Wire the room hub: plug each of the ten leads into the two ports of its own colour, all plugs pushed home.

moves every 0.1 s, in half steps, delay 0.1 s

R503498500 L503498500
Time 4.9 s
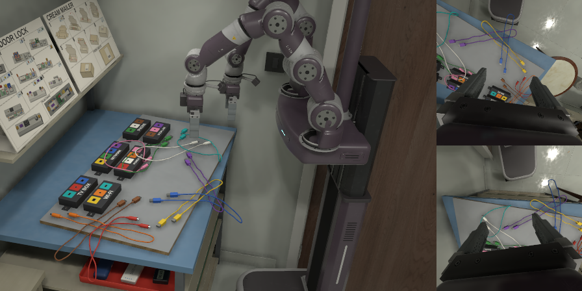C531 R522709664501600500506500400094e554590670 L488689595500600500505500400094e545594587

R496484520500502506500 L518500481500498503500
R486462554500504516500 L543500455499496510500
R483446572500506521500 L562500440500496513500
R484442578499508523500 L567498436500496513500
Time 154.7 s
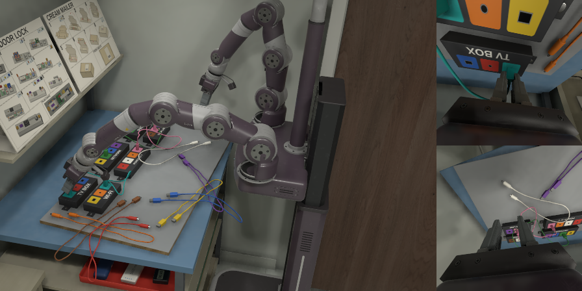C531 R496721702476597507472500404036e550612676 L380752592453587514469499405014e465666581

hold
L507514501500500497500
hold
hold
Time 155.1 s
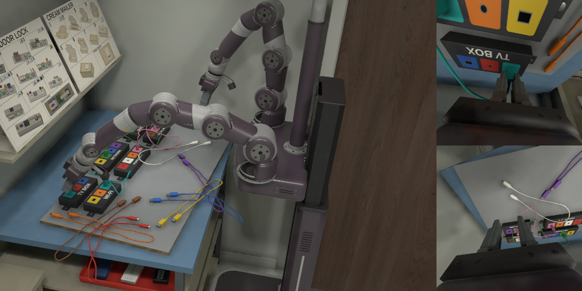C531 R496720702476597507472500404036e550612676 L380752592453587514469499405014e465666581

R497516497498486496500 L504506501501500498510
R494534495498472490500 L504496501500500500509
R493542496498466487500 L508482499
R494540498499466489500 L515466497
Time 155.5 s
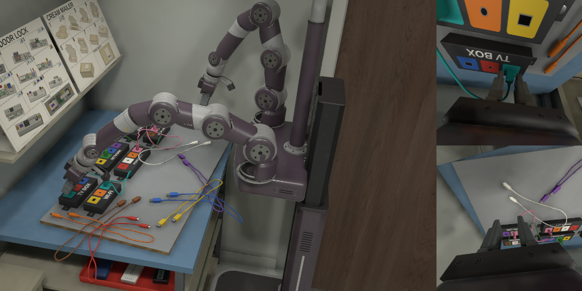C531 R495724702479598504482500402036e545613679 L380753592453587514469499405024e466665581

R495540496501468490500 L528440492
R495540496501468490500 L540418487
R494540498501466490500 L551414486
R494540498501466490500 L563424485500498497512
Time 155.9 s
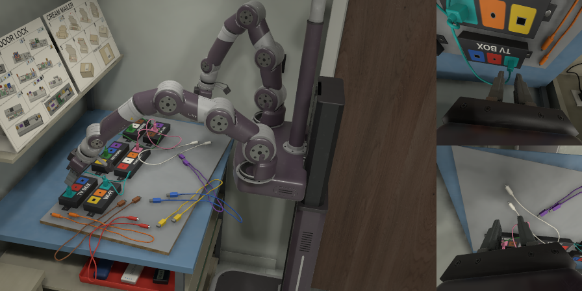C531 R493734701488599499508500400036e534618684 L385741591453587514469499405023e471653580

R494540498503468490500 L578442482498496493500
R494542498503468490500 L591464480498494490500
R493552499503468490500 L599478479499492489500
R493560499505468491500 L603484480499492489500
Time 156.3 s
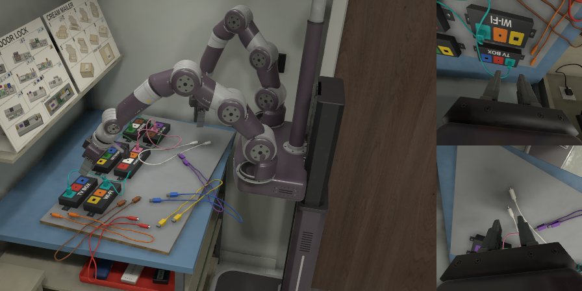C531 R491743701497600498533500406036e523624688 L401728587455588512472499404035e484636579

R496560499504478495500 L605488482498494487500
R500552500501492498500 L605490482498494487500
R502532501500498500500 L603488480498492487500
L605488479498492487500e558462497
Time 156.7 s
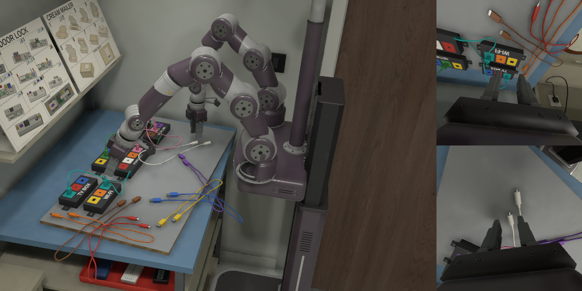C531 R490756701502600500548499412036e512633691 L423725584461592509477500403035e497625578

R503500500502500501500e503502497 L605488479499494489500e561464497
L605490479499494489500e562468498
R501498498 L603490480499492489500e567474499
L602490482499492489500e568476500
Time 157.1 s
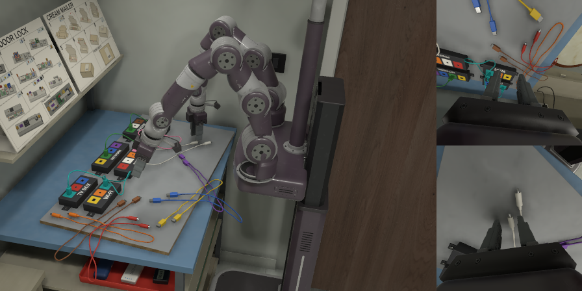C531 R490758701502600501549500413036e511634691 L446723579467594506482500402035e512617577

L602490482498494487500
L596490482499494489500
L561494487498496493500
L524498494498498496500
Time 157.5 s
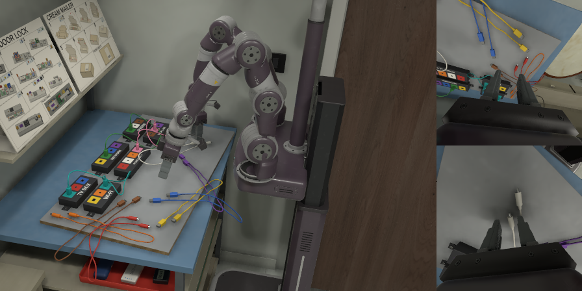C531 R490758701502600501549500413036e511634691 L467721576474596504488501401035e528613577

hold
hold
hold
hold
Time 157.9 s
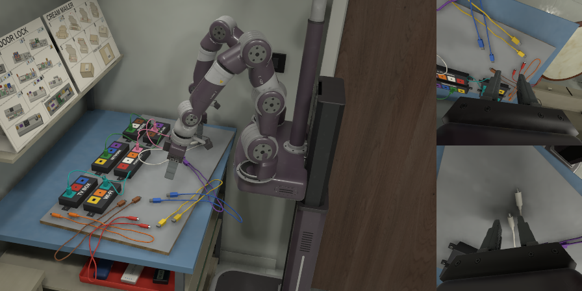C531 R490758701502600501549500413036e511634691 L470720575476597503488500401035e530612577

hold
hold
R509512502503498497486
R514524502502498494500
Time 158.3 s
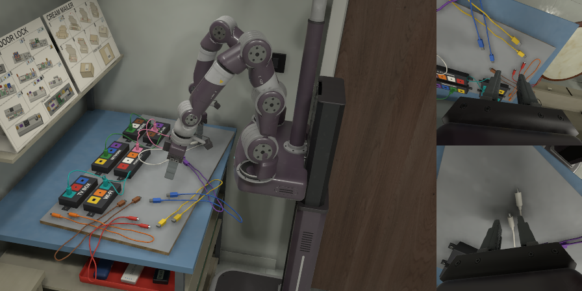C531 R490758701502600501549500413036e511634691 L470720575476597503488500401035e530612577

R513530503502498494500
R509528502
R506520500503500500500
R503510500 L503498500
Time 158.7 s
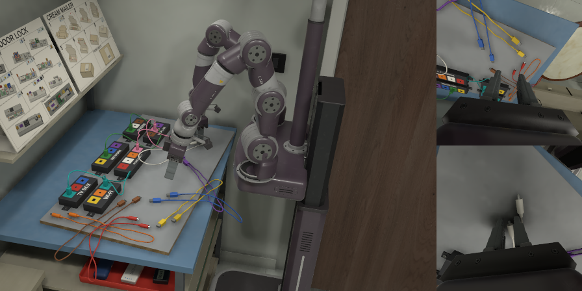C531 R492764701505600502550499413022e507639692 L470720575476597503488500401035e530612577

hold
R503500500
R503500500500500500478
hold
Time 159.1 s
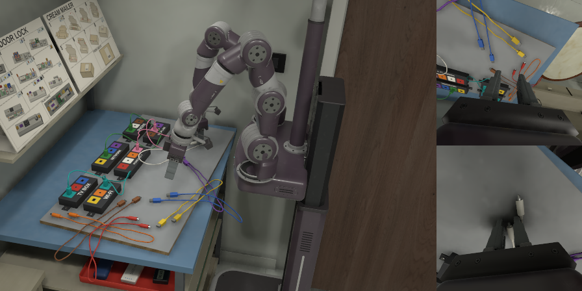C531 R492765701505600503550500413021e506640692 L470720575476597503488500401035e530612577

hold
hold
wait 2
R503480500498500499505 L508498543500492487500
R503456497 L513498587499482473500
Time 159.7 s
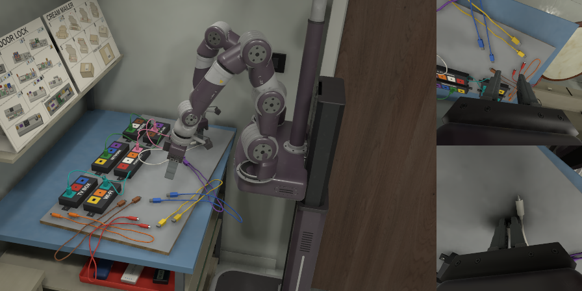C531 R492765701505600503550500413011e507640692 L470720575476597503488500401035e530612577

R497430485497498503500 L514498601497480469500
R493414465496494507500 L514496601500480469500
R485422437491490513500 L515496600502478470500
R479444411486486517500 L515498594505474473500
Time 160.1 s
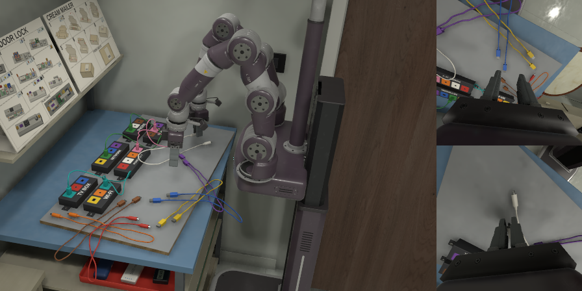C531 R491751698502600502552501414012e515629687 L472720595497600499503499400035e522613583

R473462399483484520500 L511498588507472477500
R470474396481482523500 L511496583506470481500
R474482404478480526500 L509496573506466487500
R479482419478480526500 L508498565506464490500
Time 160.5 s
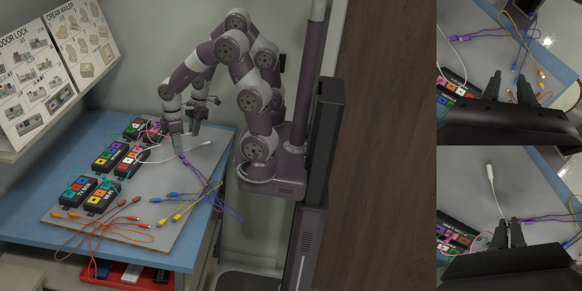C531 R486743677489599492561500421012e523623677 L475719615514599502524499403035e513617591

R483484436476480525500 L508498559505464491500
R486488451475480523500 L506496558505464494500
R489490467475480523500e526522509 L503496558505462494500
R494490476475480523500e510516516 L505498556505462494500
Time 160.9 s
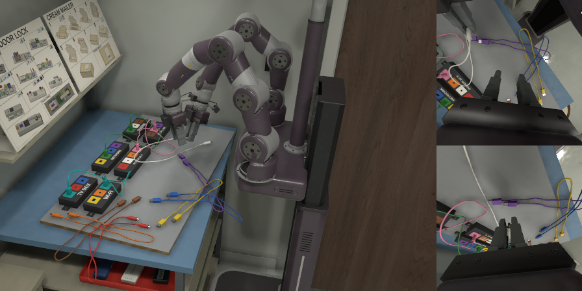C531 R482740663474593473572499431012e532627675 L476719628519598510549499413035e511619596

R496490480475480520500e497516519 L503498555507464495500e500506506
R496492483476480519500e483516523 L502496557507464495500e494502516
R497494485479484516500e478514523 L503500558507462495500
R499496489484488513500e483512517 L505508556507464495500
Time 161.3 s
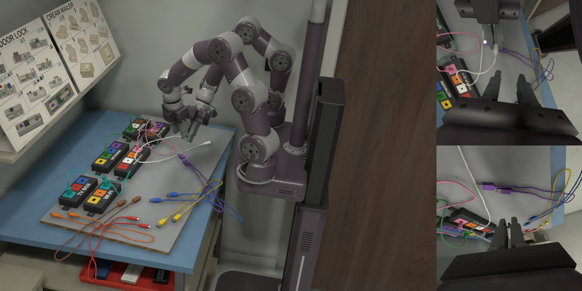C531 R481739658467581451582499443012e532630678 L476719641519596518571499430035e510621599

R501496493492494506500 L508522546505474497500
R501496496496498502500 L510530532504482498500
L507522516
L503508505
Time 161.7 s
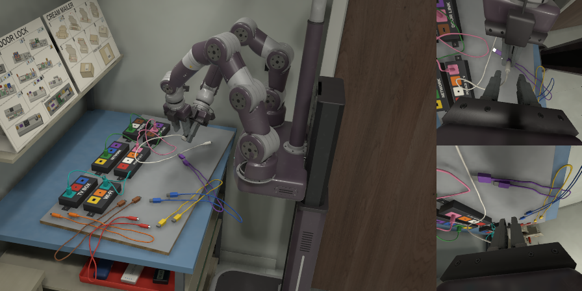C531 R480738657465575443585499447012e529632681 L477723651517595525584499446035e508623604

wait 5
L503498497
hold
hold
hold
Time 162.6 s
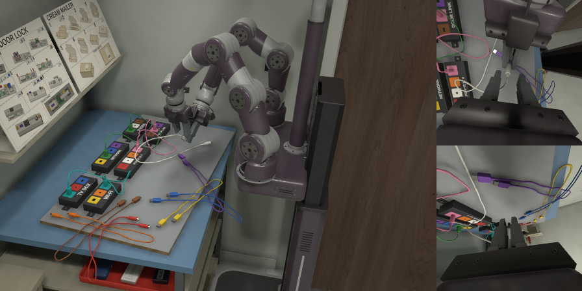C531 R480738657465574443585499447012e529632681 L477724652517595526585500447035e508623604

R503500500500500500490 L502514501495500503488
L500528503491500508500
R501498498 L502530504491500508500
L505528504493498505500
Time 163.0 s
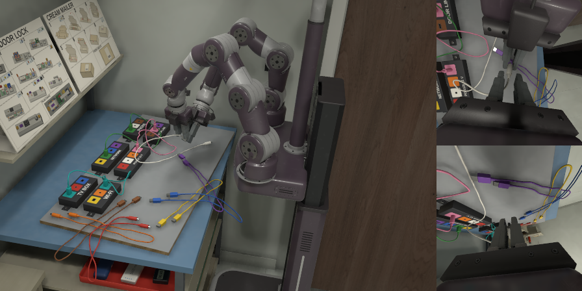C531 R480738657465575443585499447011e529632681 L477729652513597521585500447023e507625607

L504520501
L503510500
hold
hold
